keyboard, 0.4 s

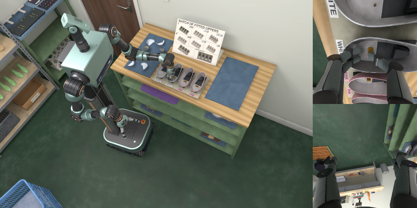R -396 1560 700, 34 93 -13, 58 -10 81, 126, tips 0 -75 146, 12 74 147, -12 74 147. L -97 1677 1209, 2 100 1, 54 -2 84, 16, tips 0 16 144, 12 -17 147, -12 -17 147. Base. Camera 1726, -12 86 49, 99 14 0

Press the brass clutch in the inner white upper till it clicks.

R> a1 L> a2 f8 w1 z4 thumb 0 2 2
